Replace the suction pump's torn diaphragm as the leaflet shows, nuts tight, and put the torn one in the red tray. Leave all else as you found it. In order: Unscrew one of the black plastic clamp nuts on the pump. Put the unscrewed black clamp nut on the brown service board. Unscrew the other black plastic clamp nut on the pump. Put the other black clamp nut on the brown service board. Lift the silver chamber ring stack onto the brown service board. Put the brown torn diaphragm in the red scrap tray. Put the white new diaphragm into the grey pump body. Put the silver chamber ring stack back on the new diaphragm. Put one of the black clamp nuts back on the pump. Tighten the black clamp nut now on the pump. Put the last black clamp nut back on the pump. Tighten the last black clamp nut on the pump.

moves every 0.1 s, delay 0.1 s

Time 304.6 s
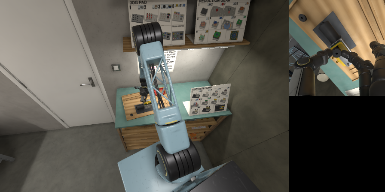C549 R499720433500600500550500586021t500476676i530594676m500520678r470594676e499551374

R500500500501560499500
R500500500501560499500
R500500500501558500500
R500500500500557500500
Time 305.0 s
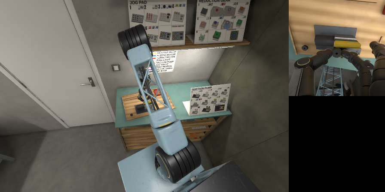C549 R499720433500600500596500530021t500476676i530594676m500521678r470594676e486553371

R500500500500556500500
R500500500500555499500
R500500500500554499500
R500500500501553499500
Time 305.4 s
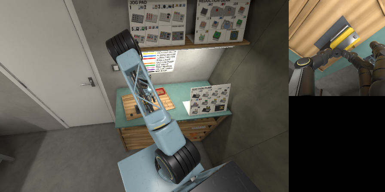C549 R499720433500600500588500452021t500477676i530594676m500521678r470594676e474558368

R500500500501551500500
R500500500500550500500
R500500500500547500500
R500500500500531499500
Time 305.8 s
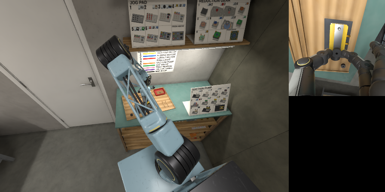C549 R499720433500600500524500403021t500477676i530594676m500521678r470594676e464563366

hold
hold
hold
R500499500t500505498m500492497
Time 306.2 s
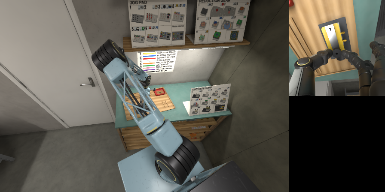C549 R499720432501600500496500400021t500477676i530594676m500521678r470594676e460566364

Rt500499500m500499500
R500499500500498501500m500501500
R500499500500494501500
R501499500500478500500t500499500m500501500
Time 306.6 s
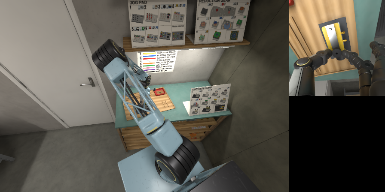C549 R499720433500600500499500400024t500475676i530594676m500522678r470594676e461565364

R500500500500461500500i500502499m500501500r500502499
R500500500500451500500t500495500i500504498m500505500r500504498
R500500500500449500500t500493500i500516491r500515492
R500500500500448500500t500495500i500520489m500504500r500520488
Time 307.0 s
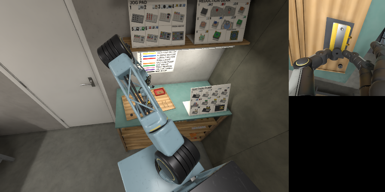C549 R499720433500600500550500413030t500473676i530597675m500526678r470597675e467562366

R500499500500447501500t500498500i500517490r500520488
R500499500499446501500i500512492r500516489
R501499500500445500500i500510492r500510492
R500500500500443500500i500508494
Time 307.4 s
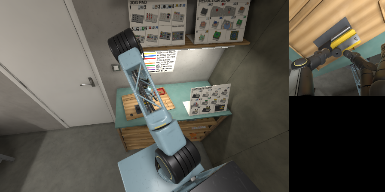C549 R499720433500600500596500471036t500469676i530617663m500528679r470621660e478556369

R500500499500442500500i500505496r500503497
R500500500499441501500i500502498r500505496
R500500500499441501500
R500500500499441501500i500503498r500503497
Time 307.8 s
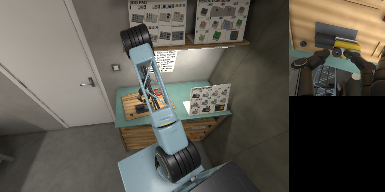C549 R499720433500600500586500551036t500469676i530622659m500528679r470623658e490552372

R500499499500441500500i500503497
R501500500500441500500i500504496
R500500500500440501500i500502499
R500500500499440501500
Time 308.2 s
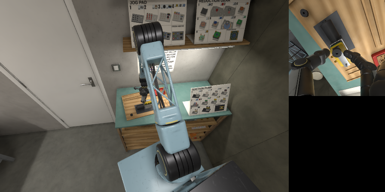C549 R499720433501600500520499598036t500469676i530624657m500528679r470625657e502550375

R501500500499441500500
R500500500500441500500
R500500500500441501500
R501500500500441501500
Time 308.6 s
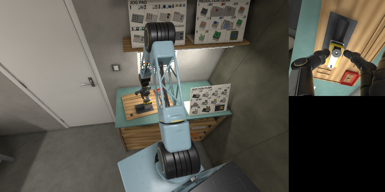C549 R499720433501600500440500580036t500469676i530624658m500528679r470625657e514550377

R501500500499441500500
R499500499499441500500
R499500500500441500500
R501500500500441501500
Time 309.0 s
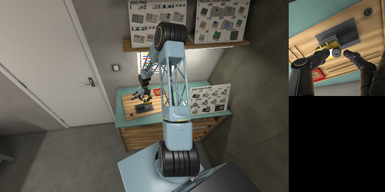C549 R499720433501600500402501519036t500469676i530624658m500528679r470625657e526551380

R501500500500442501500
R500500500500443500500
R500501500500444500500
R500500500500445500500
